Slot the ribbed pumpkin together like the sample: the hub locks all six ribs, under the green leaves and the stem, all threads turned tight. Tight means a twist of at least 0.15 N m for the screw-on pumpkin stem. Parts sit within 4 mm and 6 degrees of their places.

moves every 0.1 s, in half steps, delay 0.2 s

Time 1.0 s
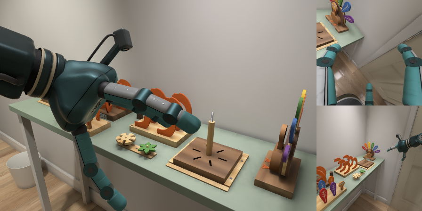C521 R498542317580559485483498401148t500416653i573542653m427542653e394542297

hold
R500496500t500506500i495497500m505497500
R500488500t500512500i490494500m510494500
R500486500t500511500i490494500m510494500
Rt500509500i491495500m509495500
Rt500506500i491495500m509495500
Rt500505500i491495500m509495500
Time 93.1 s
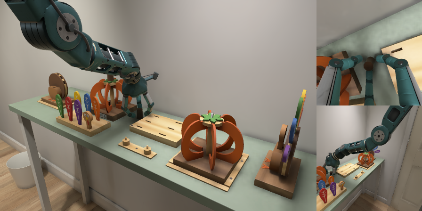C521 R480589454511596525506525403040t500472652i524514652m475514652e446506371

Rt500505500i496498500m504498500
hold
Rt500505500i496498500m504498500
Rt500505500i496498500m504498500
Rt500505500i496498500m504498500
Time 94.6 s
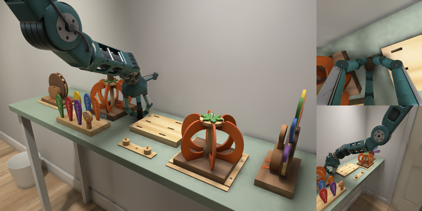C521 R480588454511596526506525403019t500484651i516509652m484509652e446507371

R502468499499498498500
R508460493500494491500
R516462484498488485500
R531460465497482479500
R546456447498476476500
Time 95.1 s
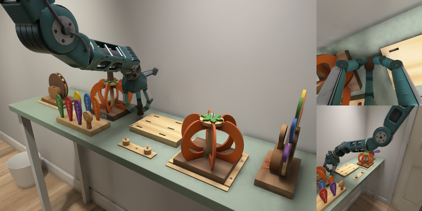C521 R480583454513596526509525403019t500484651i516509652m484509652e445508368

R557458429500472475500
R563460421498470476500
R568464416496470477500
R566466417496468477500
R562470422494468478500
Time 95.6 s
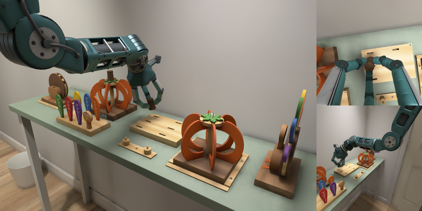C521 R493572440527592529534519408019t500484651i516509652m484509652e443512356

R555474430493468479500
R540482445492466482500
R528488464490466483500
R515494482486464483500
R506498494483458482500
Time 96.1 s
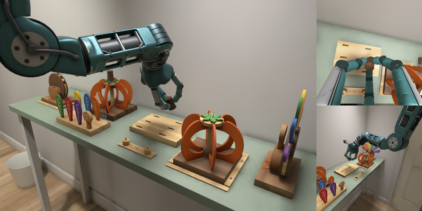C521 R507565421535587534561507421019t500484651i516509652m484509652e444513349

R500500500475440475500
R498500501466420468500
R501498502462410464500
R501500502461406462500
R501500502460404461500
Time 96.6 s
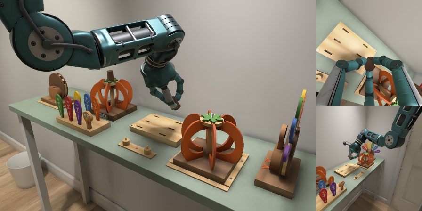C521 R509564419536586535592475469019t500484651i516509652m484509652e452510355

R498500501458404462500
R498498501459406463500
R500498500461404462500t500510495i484492491m516492491
R500500500461404462500i484492491m516492491
R500502500460404461500i484492492m516492492
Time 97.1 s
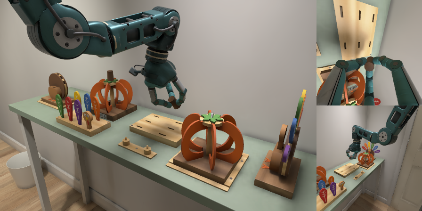C521 R509564419535587535566450556019t500484651i516509652m484509652e453508363

R500500500460406461500i484492492m516492492
R499500498460406461500i484492492m516492492
R499500498460404461500i484492492m516492492
R499500498460404461500i484492492m516492492
R500500500461404460500i484492492m516492492
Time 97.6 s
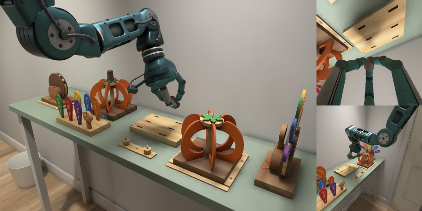C521 R509564419535587535490466594019t500484651i516509652m484509652e447509363

R500500500462408462500i484493491m516492491
R499500498469424469500i484493491m516492491
R501500497476442477500i484493491m516492491
R506496490480458484500i484493492m516493492
R516488480481466490500i484493492m516493492
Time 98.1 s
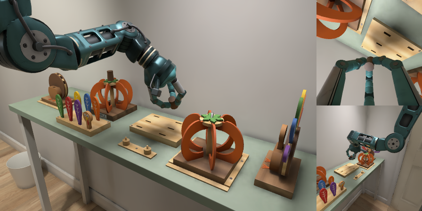C521 R509564419535587534417512554019t500484651i516509651m484509652e438514353

R528478459477470497500i484493492m516493491
R540470441474474499500i484493492m516493492
R548464427470476501500i484493492m516493492
R552460421469476501500i484493492m516493492
R552460421469476501500i484493492m516493492
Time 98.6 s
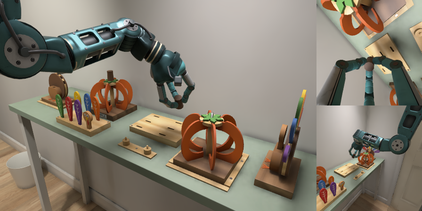C521 R515560411532591527407525526019t500484651i516509651m484509652e437514349

R551462423467476502500i484493492m516493492
R546468431468476504500i484493492m516493492
R541476438469476506500i484493492m516493492
R529488454472478504500i484493492m516493492
R518496471477482504500i484493492m516493492
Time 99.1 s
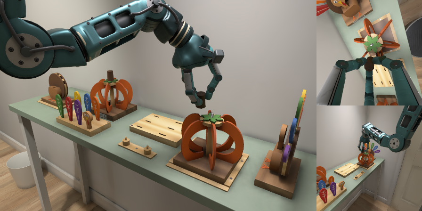C521 R527551391526596508403526499019t500484651i516509652m484509652e443513349

R509502488481486504500i484493492m516493492
R503504496488490502500i484493492m516493492
R500504500494494501500i484493492m516493492
R500502500i484493492m516493492
Ri484493492m516493492
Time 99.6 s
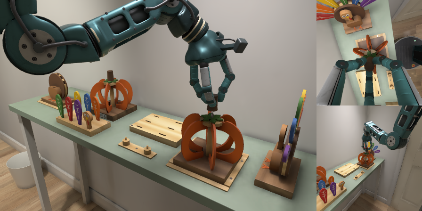C521 R532550383522597493404520479019t500484651i516509652m484509652e448512350

Ri484493492m516493492
Ri484493492m516493492
R501504502499500503500i484493492m516493492
R503508505i484493492m516493492
R505512504499500503500i484493492m516493492
R501512502i484493492m516493492
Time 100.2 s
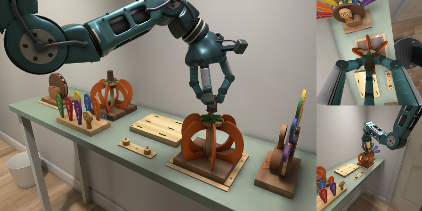C521 R532550383521597492404519478019t500484651i516509652m484509652e448512350

R500512500i484493492m516493492
R499512498i484493492m516493492
R500508500i484493492m516493492
Ri484493491m516493491
Ri484493491m516493491
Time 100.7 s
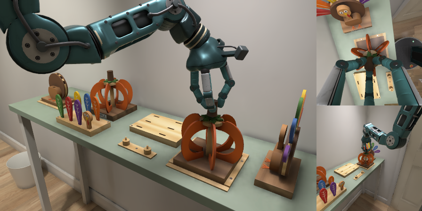C521 R533554384520598492404518478019t500484651i516509652m484509652e449512351

Ri484493492m516493492
Rt500513494i481491490m519491489
R500502500t500519490i474487483m527487482
R500504500t500515492i479489487m521489487
Rt500505498i493496497m508496497
R498502501500502500500t500499500i501500500m499500500
